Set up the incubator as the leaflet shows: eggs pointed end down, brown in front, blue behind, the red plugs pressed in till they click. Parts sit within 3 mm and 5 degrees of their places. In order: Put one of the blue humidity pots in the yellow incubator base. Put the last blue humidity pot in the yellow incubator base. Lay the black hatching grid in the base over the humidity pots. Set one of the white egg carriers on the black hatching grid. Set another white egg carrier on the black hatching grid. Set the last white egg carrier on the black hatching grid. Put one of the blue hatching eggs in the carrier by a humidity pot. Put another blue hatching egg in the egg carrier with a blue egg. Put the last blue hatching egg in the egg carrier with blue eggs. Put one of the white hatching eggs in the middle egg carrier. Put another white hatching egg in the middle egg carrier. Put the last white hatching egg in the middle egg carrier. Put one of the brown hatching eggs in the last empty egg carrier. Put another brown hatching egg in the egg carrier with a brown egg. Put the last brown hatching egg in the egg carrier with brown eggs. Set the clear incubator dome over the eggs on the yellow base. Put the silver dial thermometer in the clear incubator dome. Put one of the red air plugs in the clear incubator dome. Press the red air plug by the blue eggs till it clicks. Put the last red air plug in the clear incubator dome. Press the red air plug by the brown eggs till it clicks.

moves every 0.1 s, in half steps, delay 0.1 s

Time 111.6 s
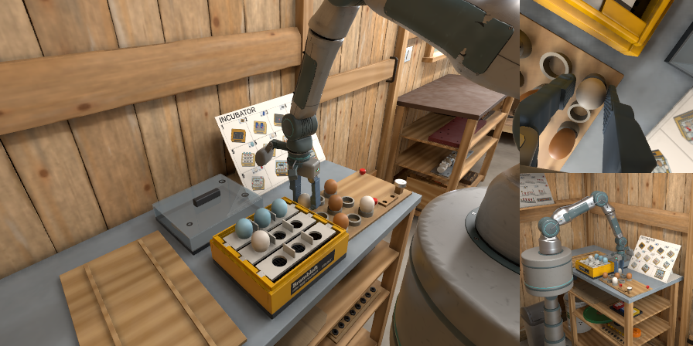C529 R522638447500600501420500560049e545490407

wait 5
R500498498
R498498498
hold
hold
R498482498
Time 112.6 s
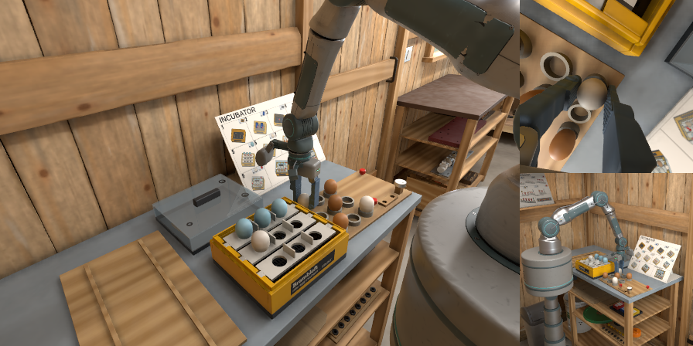C529 R523638447500600500420500560041e545490407

R498464498
R500438496
R501422490
R494414477
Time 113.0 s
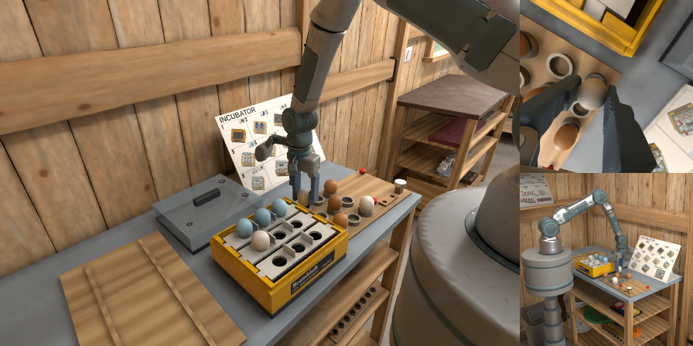C529 R522632446500600500420499560041e546485405

R487422459498498498500
R475434434
R466444413
R461454401
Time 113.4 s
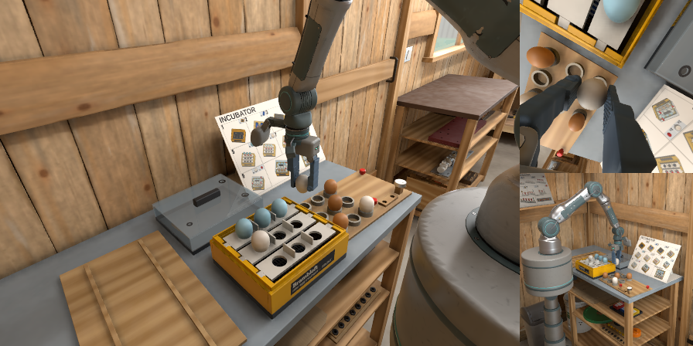C529 R519617439500600500420500560041e546472396

R461462399500498500500
R461466399
R459466399
R459468397
